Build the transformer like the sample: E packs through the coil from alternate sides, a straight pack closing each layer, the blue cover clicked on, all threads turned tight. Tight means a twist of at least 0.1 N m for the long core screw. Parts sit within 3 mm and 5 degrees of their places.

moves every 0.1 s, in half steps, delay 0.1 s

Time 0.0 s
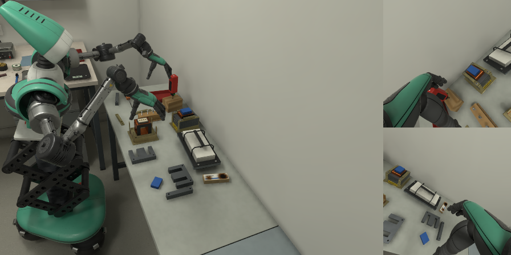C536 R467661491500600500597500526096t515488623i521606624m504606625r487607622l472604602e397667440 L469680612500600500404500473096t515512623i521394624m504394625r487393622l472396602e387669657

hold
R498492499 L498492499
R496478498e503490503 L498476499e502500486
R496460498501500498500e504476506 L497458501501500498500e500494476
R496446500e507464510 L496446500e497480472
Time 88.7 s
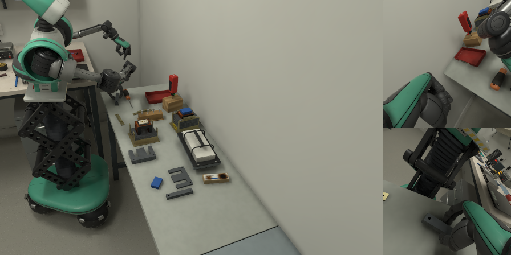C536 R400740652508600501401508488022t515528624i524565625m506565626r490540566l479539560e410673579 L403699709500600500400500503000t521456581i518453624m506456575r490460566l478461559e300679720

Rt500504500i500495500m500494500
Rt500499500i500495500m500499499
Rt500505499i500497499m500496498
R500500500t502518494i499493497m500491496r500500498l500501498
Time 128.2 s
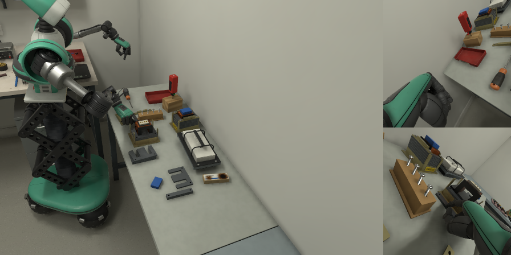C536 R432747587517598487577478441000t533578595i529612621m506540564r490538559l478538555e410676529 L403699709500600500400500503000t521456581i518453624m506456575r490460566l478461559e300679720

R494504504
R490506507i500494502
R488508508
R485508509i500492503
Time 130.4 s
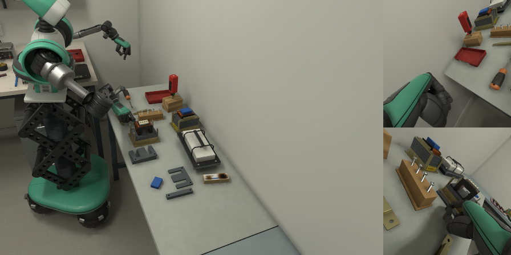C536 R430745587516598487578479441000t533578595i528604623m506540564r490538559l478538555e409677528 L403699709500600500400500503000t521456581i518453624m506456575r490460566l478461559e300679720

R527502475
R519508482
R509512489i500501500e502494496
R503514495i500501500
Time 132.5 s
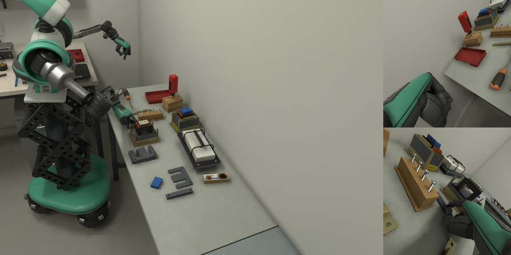C536 R429748589517598487578479441000t533578595i529609621m506540564r490538559l478538555e409679531 L403699709500600500400500503000t521456581i518453624m506456575r490460566l478461559e300679720

hold
hold
R500498500
R501486498i500498501
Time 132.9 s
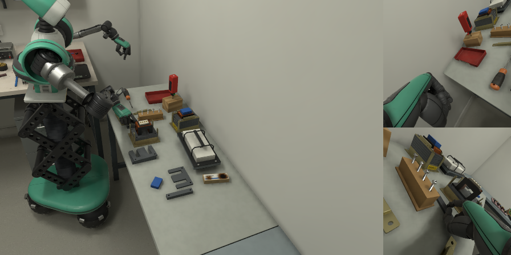C536 R429748589517598487578479441000t533578595i529609622m506540564r490538559l478538555e409679531 L403699709500600500400500503000t521456581i518453624m506456575r490460566l478461559e300679720

R502470496501502503500
R498448495506508507500i500501500e506478483
R495432497512516512500i500502499e511466481
R491426500515522516500i500502499e516452483
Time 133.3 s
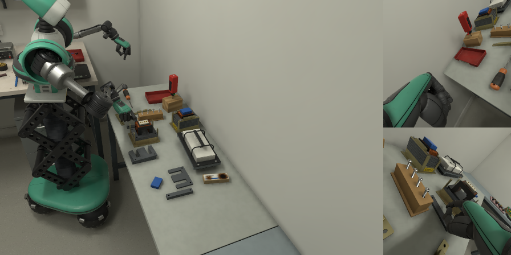C536 R428738589511599491575486435000t533578595i529608622m506540564r490538559l478538555e410674528 L403699709500600500400500503000t521456581i518453624m506456575r490460566l478461559e300679720

R490428498516522518500e516446485
R492440498512518517500e513454486
R494458499509514513500e507470490
R497476501
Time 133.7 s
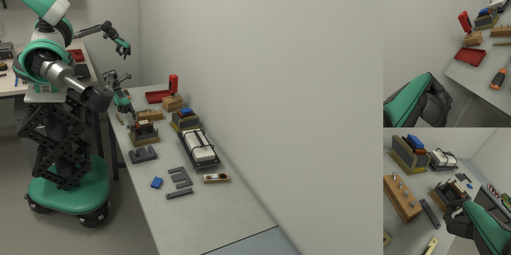C536 R426726589500600500566500425000t533578595i529609621m506540564r490538559l478538555e413665525 L403699709500600500400500503000t521456581i518453624m506456575r490460566l478461559e300679720

hold
R500500500
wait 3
Rt500499502m500500501
Rt498485515i498499501m499498512
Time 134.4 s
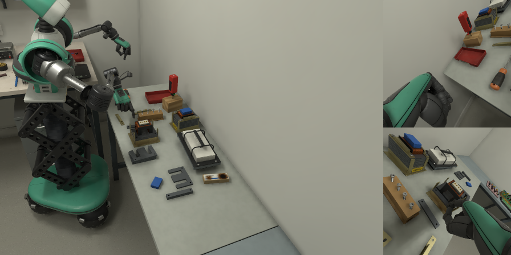C536 R426725589499600501566501424000t533577596i529609621m506540565r490538559l478538555e413665525 L403699709500600500400500503000t521456581i518453624m506456575r490460566l478461559e300679720

Rt493454531i497498502m499510540r500500502l501500501
Rt486427527i496495503m500541556r500501505
Rt486430512i497497502m501564544l501500502
Rt489454499m501555519l500501504
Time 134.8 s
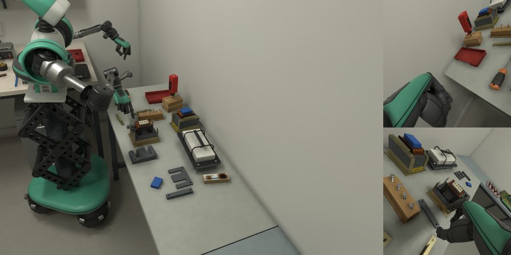C536 R426725589499600501566501425066t521510627i525606624m505576623r490539563l479538556e413665525 L403699709500600500400500503000t521456581i518453624m506456575r490460566l478461559e300679720

Rt494478496i499500500m501529502r500501502l500501503
Rm501510499
Rl501501501
Rr500501501
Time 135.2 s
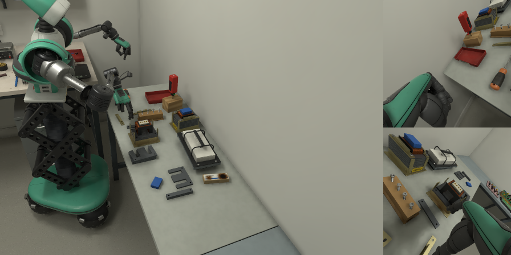C536 R426725589499600501566501425096t515488623i524604625m507606625r490540565l478539559e413665525 L403699709500600500400500503000t521456581i518453624m506456575r490460566l478461559e300679720

R507498490502516501500t500506501i500495500m500493500e500496496
R516498474505540503500t500511501i500489500m500487500e499490488
R524498463507556503500t500512501i500490500m500487501r500500501e496488480
R528496458508562506500t500512500i500494498m500487500e491492476
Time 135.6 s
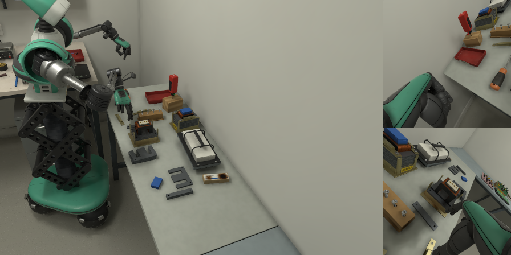C536 R429724584498600505545505411080t515499624i523593626m507594625r490540566l479539560e413663522 L403699709500600500400500503000t521456581i518453624m506456575r490460566l478461559e300679720

R521496468506548505500t500512500i500493499m500488500
R509498484504524502500t500512500i500488500m500488500
R502500496500506500500t500512500i500487500m500488500
Rt500511500i500488500m500488500
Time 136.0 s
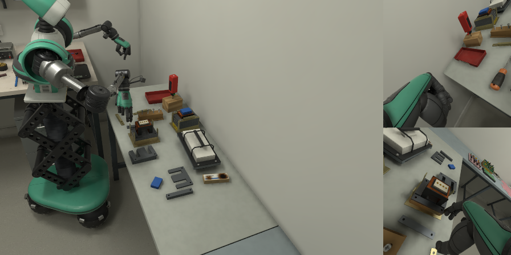C536 R432724580498600508524509403052t515513625i523581625m507579625r490540566l479539560e411663520 L403699709500600500400500503000t521456581i518453624m506456575r490460566l478461559e300679720

Rt500509500i500488500m500489500
Rt500509500i500494500m500495500
Rt500503500i500495500m500497500
Rt500504500i500497500
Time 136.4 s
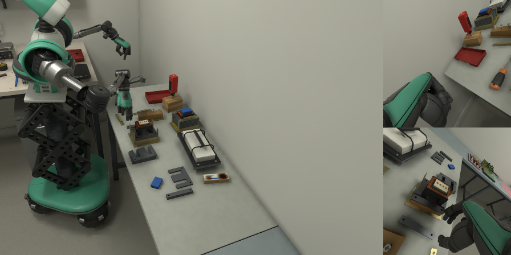C536 R432724580497600508524508403031t515524625i523570625m507569625r490540566l479539560e411663520 L403699709500600500400500503000t521456581i518453624m506456575r490460566l478461559e300679720

Rt500502499m500497499r500500499
R504502502t500501500i500499500m500499500r500500499
R510514507t500501500r500501500
R521528512498498499500r500500501
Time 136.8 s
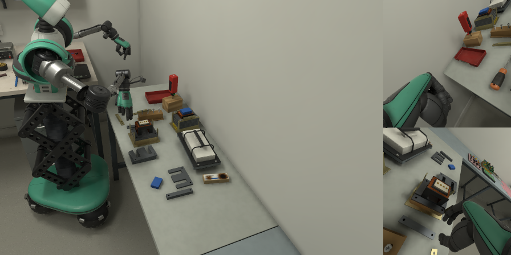C536 R432725581497600508524508403028t515525624i523568625m507568625r490540566l479539560e412663521 L403699709500600500400500503000t521456581i518453624m506456575r490460566l478461559e300679720

R531540519
R538548522
R540552523
R533548519499498497500
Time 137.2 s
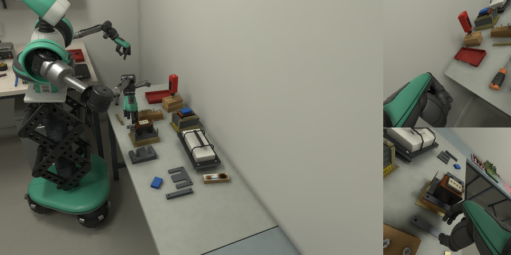C536 R440735585497600507525507403027t515526624i523568625m507568625r490540567l479539560e413667528 L403699709500600500400500503000t521456581i518453624m506456575r490460566l478461559e300679720

R519540511e505508522
R507532503
R502526501
R500520500
